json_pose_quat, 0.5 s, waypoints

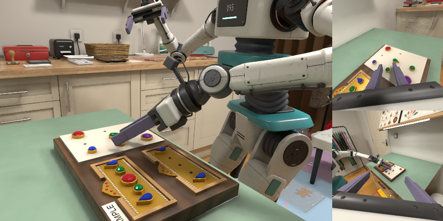R 412 -151 327, 22 90 -39, 89 -35 -30, 128. L 534 265 60, 72 -39 -57, -47 -88 0, 37. Base. Camera 572 832 300, -24 -93 -29, -97 24 3
{"right": {"position": [0.412, -0.151, 0.327], "rotation": [0.408, -0.730, -0.400, -0.374], "gripper": 0.128}, "left": {"position": [0.534, 0.265, 0.060], "rotation": [0.115, 0.860, -0.216, 0.448], "gripper": 0.037}, "base": [0.000, 0.000, 0.000]}

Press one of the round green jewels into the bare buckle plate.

{"left": {"position": [0.534, 0.266, 0.055], "rotation": [0.114, 0.860, -0.216, 0.448], "gripper": 0.000}}
